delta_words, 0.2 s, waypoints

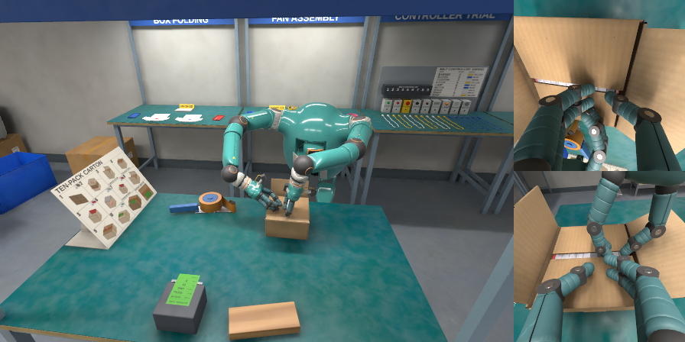R 80 641 929, 83 55 -12, -14 0 -99, 15, tips 0 -16 146, 12 14 147, -12 17 148. L 118 647 892, -18 96 21, -15 18 -97, 14, tips 0 16 146, 12 -14 146, -12 -15 147. Base. Camera 765, -1 46 89, 100 1 0

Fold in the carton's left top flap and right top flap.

R left 2 down 3 tipaway 0 open 1t500500500i500500500m500501500 L left 1 down 3 tipaway 0 open 2t500503501i500500500m500501500 B500500500
